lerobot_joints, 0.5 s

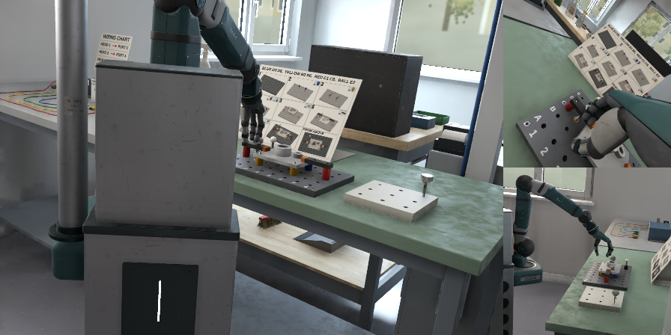R joints 29 -7 128 22 0, 448 -197 946, 0 -1 -100, 88 -48 1, 40, tips 16 20 125, 21 75 126, 4 74 126. Torso joints 480. Base. Camera -976 -54 1272, 96 -10 -28, -8 -99 9
{"j1.pos": 28.9, "j2.pos": -6.6, "j3.pos": 127.8, "j4.pos": 21.6, "j5.pos": -0.3, "grip.pos": 41, "thumb_x.pos": 15.6, "thumb_y.pos": 20.2, "thumb_z.pos": 124.5, "index_x.pos": 21.4, "index_y.pos": 75.3, "index_z.pos": 125.6, "middle_x.pos": 4.1, "middle_y.pos": 74.3, "middle_z.pos": 125.6, "t1.pos": 479.5, "forward.pos": 0.0, "left.pos": 0.0, "turn_left.pos": 0.0}

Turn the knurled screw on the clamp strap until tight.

{"j1.pos": 26.1, "j2.pos": -1.8, "j3.pos": 124.5, "j4.pos": 20.3, "j5.pos": -0.4, "grip.pos": 41, "thumb_x.pos": 15.5, "thumb_y.pos": 20.2, "thumb_z.pos": 124.5, "index_x.pos": 21.3, "index_y.pos": 74.1, "index_z.pos": 125.5, "middle_x.pos": 4.1, "middle_y.pos": 74.2, "middle_z.pos": 126.1, "t1.pos": 479.6, "forward.pos": -0.5, "left.pos": 0.0, "turn_left.pos": -0.2}
